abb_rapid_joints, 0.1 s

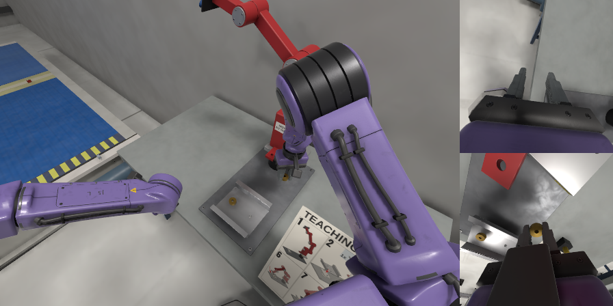R joints 129 -11 -24 105 56 -43 -22, 474 -348 143, -1 0 -100, -22 -97 0, 25. L joints 101 25 62 112 -96 -87 -25, 503 75 165, 49 14 -86, 50 -85 16, 42. Torso joints 813. Base. Head -18 48. Camera 126 -25 747, 64 -21 -74, -31 -95 0
T_ROB_R: MoveAbsJ [128.9,-10.9,-24.1,105.1,55.7,-43.2,-22.0], vmax, fine, tool0;
T_ROB_R: g_MoveTo 25.2;
T_ROB_L: MoveAbsJ [101.1,25.2,61.9,112.3,-95.6,-87.1,-25.4], vmax, fine, tool0;
T_ROB_L: g_MoveTo 41.8;
Set_torso [812.5];
Set_base [0.0,0.0,0.0];
Set_head [-18.1,48.0];

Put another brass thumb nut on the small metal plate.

T_ROB_R: MoveAbsJ [133.5,-12.6,-15.7,109.6,48.8,-37.3,-29.3], vmax, fine, tool0;
T_ROB_R: g_MoveTo 0.4;
T_ROB_L: MoveAbsJ [101.1,25.2,61.9,112.4,-95.6,-87.1,-25.3], vmax, fine, tool0;
Set_base [-0.2,0.0,0.0];
Set_head [-17.9,48.0];
